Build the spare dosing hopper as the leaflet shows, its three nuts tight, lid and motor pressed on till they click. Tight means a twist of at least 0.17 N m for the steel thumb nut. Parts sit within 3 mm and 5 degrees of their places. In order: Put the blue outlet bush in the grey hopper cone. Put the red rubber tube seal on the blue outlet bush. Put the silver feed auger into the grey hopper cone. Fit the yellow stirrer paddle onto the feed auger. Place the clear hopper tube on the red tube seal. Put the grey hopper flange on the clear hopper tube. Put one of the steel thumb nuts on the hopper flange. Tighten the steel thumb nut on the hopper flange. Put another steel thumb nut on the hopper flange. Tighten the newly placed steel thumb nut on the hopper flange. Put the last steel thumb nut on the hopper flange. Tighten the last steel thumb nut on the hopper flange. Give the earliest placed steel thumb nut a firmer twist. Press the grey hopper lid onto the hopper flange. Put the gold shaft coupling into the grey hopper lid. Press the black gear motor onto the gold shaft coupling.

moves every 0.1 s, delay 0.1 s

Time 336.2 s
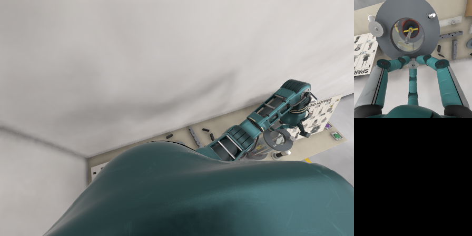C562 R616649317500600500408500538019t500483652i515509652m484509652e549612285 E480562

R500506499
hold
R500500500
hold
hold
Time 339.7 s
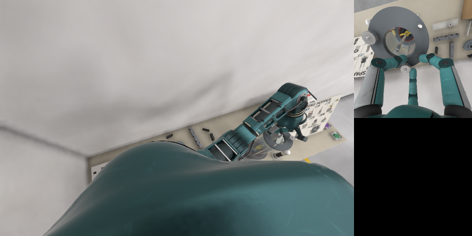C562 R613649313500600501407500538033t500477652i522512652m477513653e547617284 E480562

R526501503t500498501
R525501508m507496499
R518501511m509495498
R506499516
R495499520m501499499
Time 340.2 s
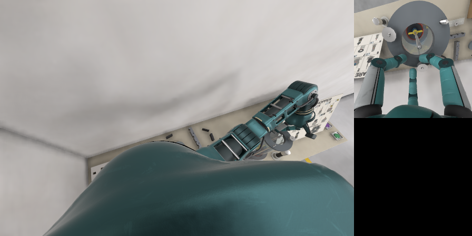C562 R621650316499600500408499538033t500475653i522512652m479512653e551609285 E480562

R486499520m499500500
R479500520
R478501514i491495498
R480501503i491495498
R483501490i497499499
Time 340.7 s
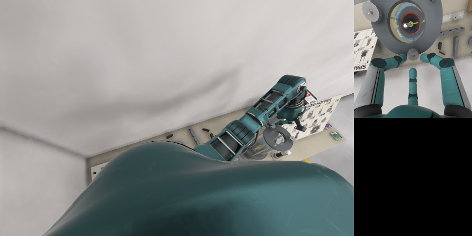C562 R614649322501600500407501538034t500475653i522513653m479512652e550609288 E480562

R488500480i501500500
R492501473
R495501471t500510497
R504499479t500511497
R514499488t500504499
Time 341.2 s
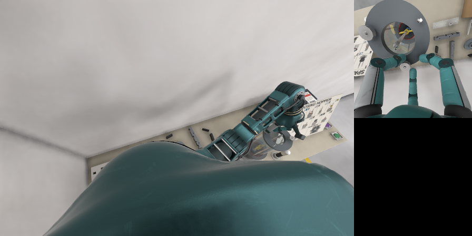C562 R611649314501600501407500538034t500475652i522513652m479512652e546617285 E480562

R521501498t500499500
R526501504
R526501508
R519501511m509495497
R506499516m505497498
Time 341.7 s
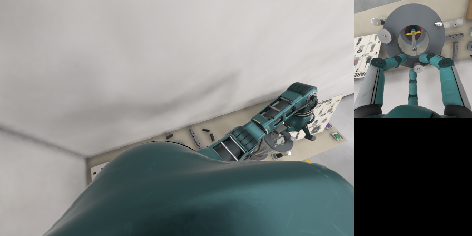C562 R620650314500600500407500538035t500475652i522513652m476514653e551611283 E480562

R494498520m501499500
R485498520
R479500520i496498499m499501501
R479501513i491495497
R480501502i492495497
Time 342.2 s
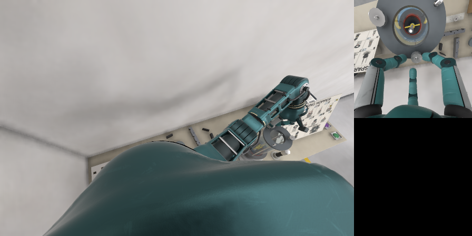C562 R616649323500600500407500538036t500475652i525514653m478512653e551608289 E480562

R484501489i498499500
R488500480
R492501473i501501501
R495501472t500510498
R504499479t500511498
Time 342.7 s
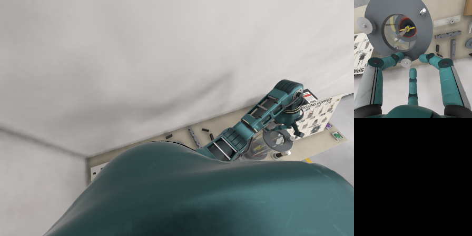C562 R610650316500600500407500538037t500470653i521512653m478513653e544616285 E480562

R514499488t500504499
R521501498t500499500
R526501504m502499499
R526501508m507496498
R519501511m509495497
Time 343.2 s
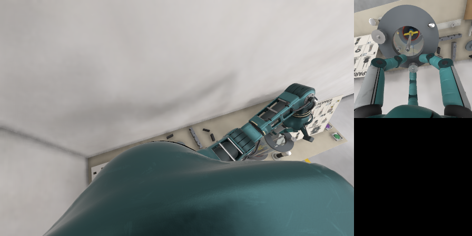C562 R619649313500600500407500538038t500475652i522512653m472516654e551613282 E480562

R506499517
R494498520m501500500
R485498519
R479500520
R478501514i491495497
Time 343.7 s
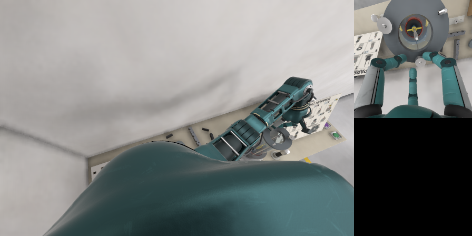C562 R618649322500600500407500538039t500475652i529517655m479512652e552607290 E480562

R480501503i492495497m499500500
R484501489i498499499
R488500480
R492501473
R495501472t500510497
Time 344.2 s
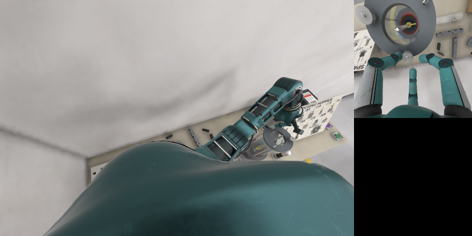C562 R610650318501600500407501537039t500466655i521512652m478513652e544615285 E480562

R504499479t500511497
R514499488t500504499
R521501498t500499500
R526501504t500498501
R526501508m507496499
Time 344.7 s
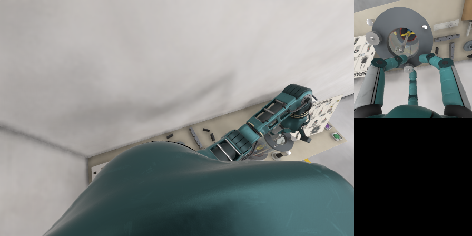C562 R617649313500600500407500537038t500476652i521512652m471517654e550615282 E480562

R519501511m509495498
R506499517
R494498520m501499500
R485498520m499501500
R479500521
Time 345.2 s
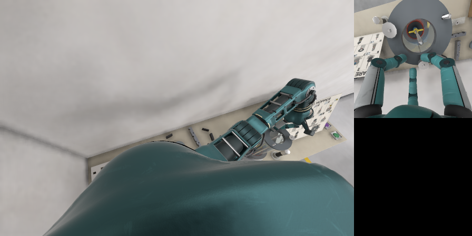C562 R620650320500600499408500538037t500475653i527516654m479512653e552607289 E480562

R478501514i491495498
R480501502i492495498
R484501489i498499500
R488500481
R490501481i501501500
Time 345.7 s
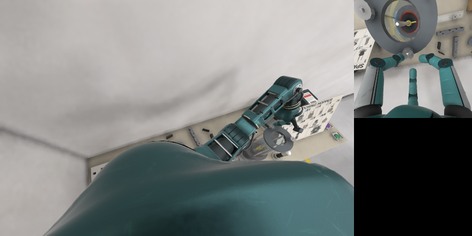C562 R611649321502600501407501537037t500469654i521512652m478513652e546613286 E480562

Rt500510497
R491499497t500512496
Rt500513496
Rt500514496
R499501504t500515495
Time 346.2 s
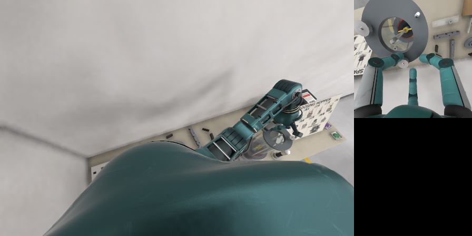C562 R610650317501600500408501539039t500467654i522513652m478513652e545616286 E480562

R500500497t500516495
R501499489t500516495
R507499487
R514500489
R520500495t500494502
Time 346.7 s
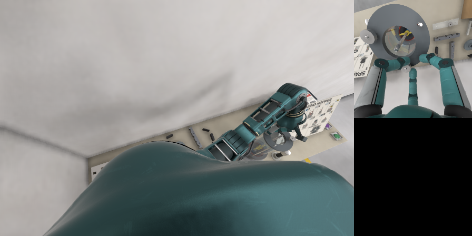C562 R613650313500600500408500538028t500485649i522513652m477513653e547617283 E480562

R524500500t500491503
R524500507t500491503m507496498
R518501512m510494497
R507500517
R495498520m501499500
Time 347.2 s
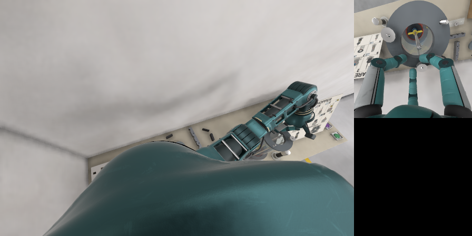C562 R621650316499600500408499538033t500475652i522513652m479512652e551609285 E480562

R486498520
R480499520m498501501
R478501513i490494497
R479501503i491495497
R484501490i497499499
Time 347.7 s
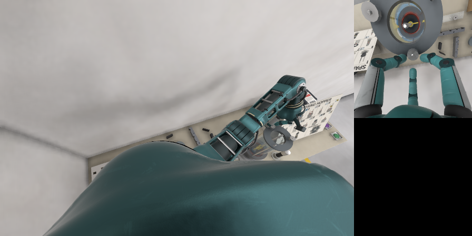C562 R614650322501600500408500538034t500475652i522513652m478513653e550609288 E480562

R489500480i501500501
R492501473t500505499
R495501472t500510498
R504499480t500511497
R514500488t500504499
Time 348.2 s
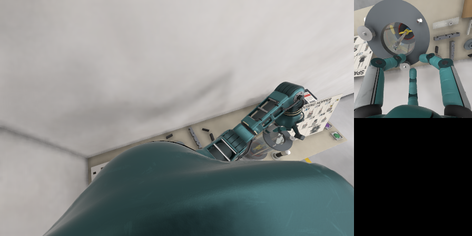C562 R611650314501600501407500538034t500475653i522513653m478513653e545617284 E480562

R521501498t500499500
R526501503m502499499
R526501508m507496498
R519501511m509495497
R506499516
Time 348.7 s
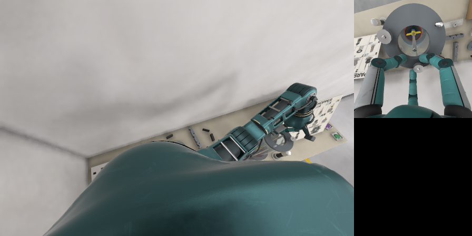C562 R620650314500600500407500538035t500475652i522513653m477514653e551611283 E480562

R494498520m501500500
R485499520
R480500520i497498498
R478501514i491495497
R480501503i492495497
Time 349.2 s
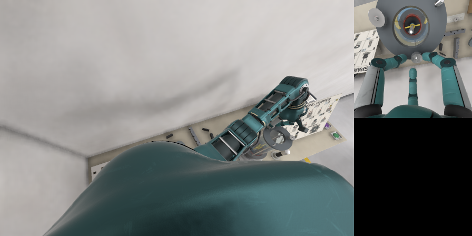C562 R616650323500600500407500538036t500475652i525515653m479512652e551608289 E480562

R484501489i497499499
R488499480i500500501
R492501472i501501501
R496501471t500510497
R504499479t500511497
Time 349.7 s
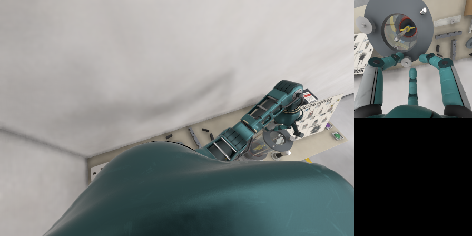C562 R610650316501600500407500538036t500470654i522512653m479512652e544616285 E480562

R514499488t500504499
R521501498t500499500
R526501504t500498501
R526501508
R519501511m509495498
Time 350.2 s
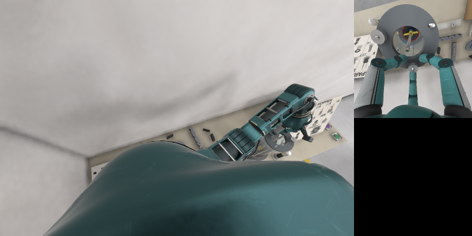C562 R619650313500600500407500537038t500475652i522512653m472516654e551613282 E480562

R506499516m506497498
R494498520m501499500
R486499520
R480500521
R478501514i491495497m499501500
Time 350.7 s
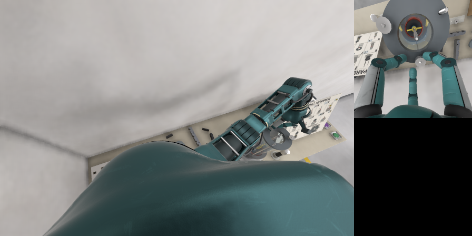C562 R618650322500600500407500538039t500475653i529517655m479512653e552607289 E480562

R480501502i492495497
R484501489i498499499
R488499480
R492500472
R496501470t500510497
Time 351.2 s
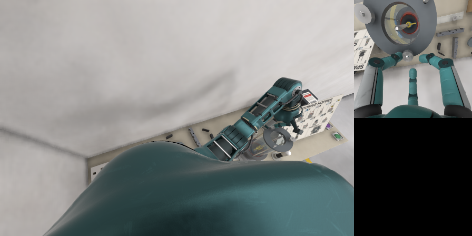C562 R610650318501600501407501537039t500466655i521512652m478513653e544615285 E480562

R503500478t500511497
R512499490t500504499
R514501507t500499500
R512501519
R510500516m503498499
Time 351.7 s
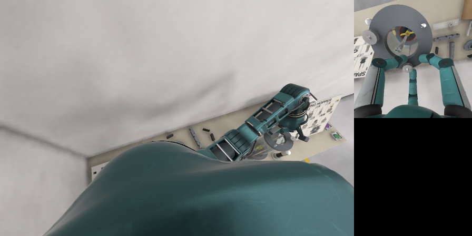C562 R615650314500600500407500538034t500476652i521512652m476514653e549615283 E480562

hold
Rm501500500
hold
hold
hold
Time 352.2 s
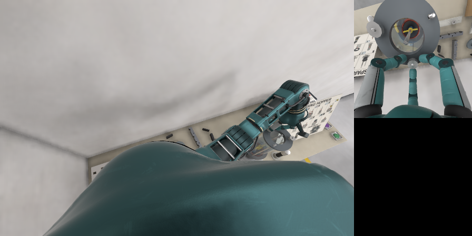C562 R616650317500600500408500538033t500475652i521512652m478513652e549612286 E480562

R501501502
R501501502
hold
hold
hold
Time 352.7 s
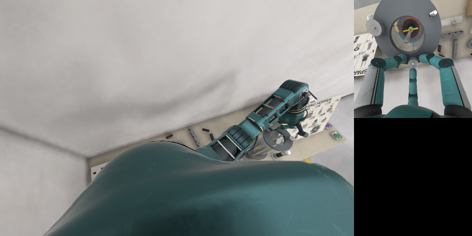C562 R615650318500600500408500538033t500475652i521512652m478513653e549612286 E480562

R500500500
hold
R501501499
R500500498500493500500
R499500498500481500500
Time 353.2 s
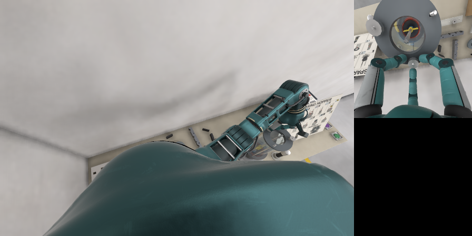C562 R615650317500600500407500537033t500475652i521512652m478513653e549612286 E480562

R499500499500472500500
R500500500500468500500
R500500500500475500500
R501499500500488500500
hold
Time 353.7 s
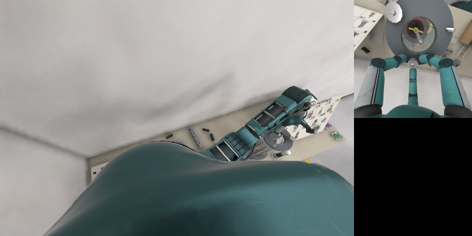C562 R615650317500600500400500493033t500475652i521512652m478513653e548617281 E480562

R500500500501500500500
hold
hold
Rt500504500i497498500m504497500
hold
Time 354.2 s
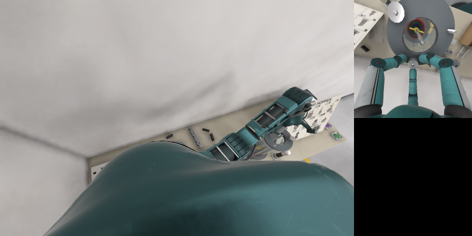C562 R616650317500600501400500492033t500475652i521512652m478513653e548617281 E480562

Rt500504501i497498501m505497500
Rt500504501i497498501m505497500
Rt500505500i496498500m505497500
Rt500506500i495497500m500500499
Rt500502499i498499499m503498499
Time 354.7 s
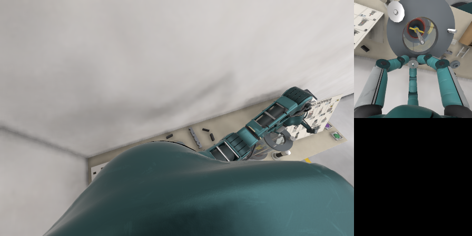C562 R616650317500600501400500493021t500482654i517510653m483510653e548617281 E480562

Rt500513493i484491491m517490490
Rt500522487i474485482m529483481
Rt500523487i473484481m530483480
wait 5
R499499499
R499498498
R499498497i472485480m529483479
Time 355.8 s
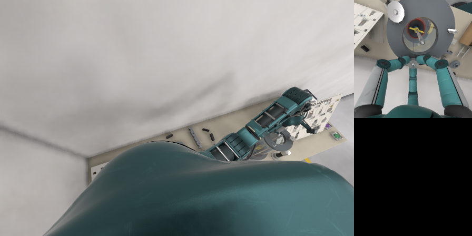C562 R615650317500600501400500493018t500483652i515509652m485509652e547617280 E480562

Rt500525485i469483477m532481475
Rt500528482i466481473m536479471
Rt500530481i465480471m537479469
hold
R499498498499510500500
R499498498499524500500i465481471
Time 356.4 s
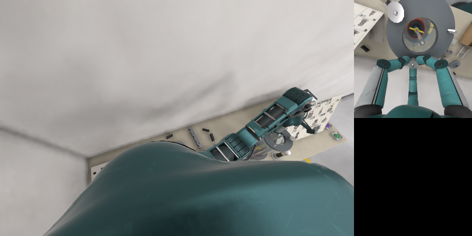C562 R615650317500600501400500494017t500484652i514508652m485509652e547618280 E480562

R499498498500533500500
R499498498500536500500
R499498498500526499500
R499498498499512499500
hold
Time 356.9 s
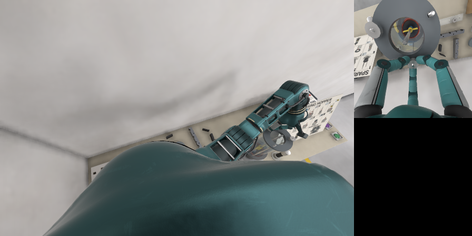C562 R615650317501600501409500542017t500484652i515508652m485509652e549613285 E480562

hold
R499498498500522501500
R499498498500541501500
R499498498500532500500
R499498498499513499500
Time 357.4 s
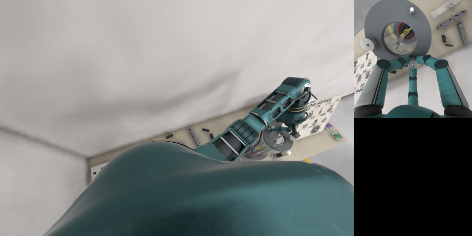C562 R615650317500600500430500571017t500484652i515508652m485509652e551607288 E480562

hold
R499498498500501500500i465481471m537478468
Ri465481471
R499499499500500500500i465481471
Ri465481471
Ri465481471
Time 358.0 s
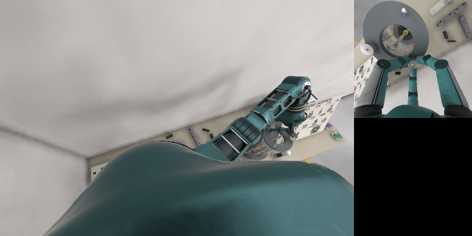C562 R615651317501600500434500575017t500484652i515508652m485509652e552605289 E480562

Ri465481471
Rt500526485i469484477m533481475
Rt500511495i485492493m515491492
Rt500499500i500500501m500500501
Rt500499500i501500500m499500500
Rt500499499i501501499m499500499
Rt500499499i501501499m499500499
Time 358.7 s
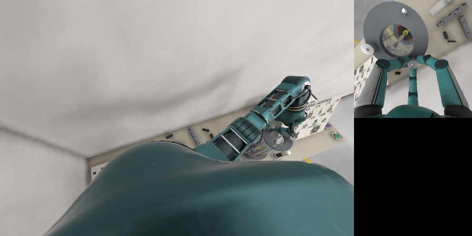C562 R615650317501600500434501575022t500482653i516509653m482510654e552605290 E480562

Rt500496499i504502499m498501499
Rt500494500i505503500m496502499
R500500500
Rt500497501
hold
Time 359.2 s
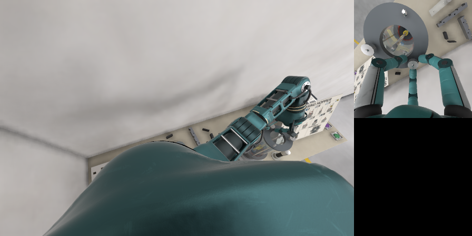C562 R615650317501600500434501575032t500476652i521512652m479512652e552605290 E480562

hold
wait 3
R500499499500483501500
R500499499500466501500
R499499499500459500500
R499499499500458499500
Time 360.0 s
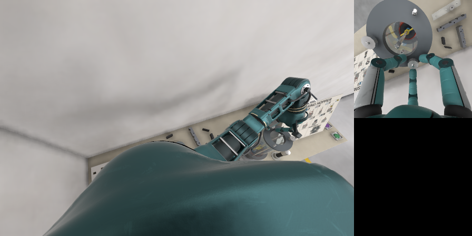C562 R615650317500600500418500557034t500474653i521512652m478513652e550609287 E480562

R500500499500458500500
R500500499500461500500
R500500500500476500500
R500500500500491500500
hold
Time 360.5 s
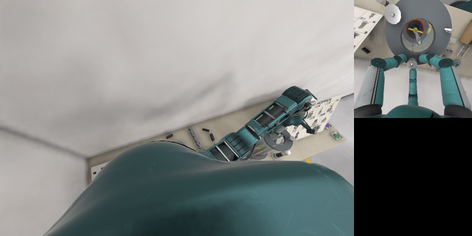C562 R615650317500600500400500494034t500475653i521512652m478513652e547617281 E480562

hold
hold
hold
Rt500505500i496498500m504498500
hold
R500500500t500505500
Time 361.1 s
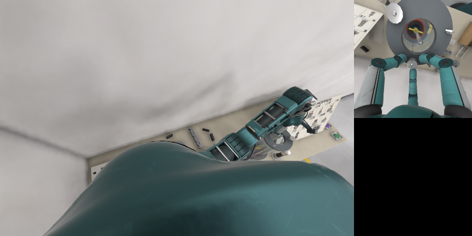C562 R615650317500600500400500493032t500476653i521512652m478513652e547617281 E480562

Rt500505500i496498500m504498500
Rt500501499i496498500
Rt500500499i496498500m499500500
Ri496498500
Ri496498500
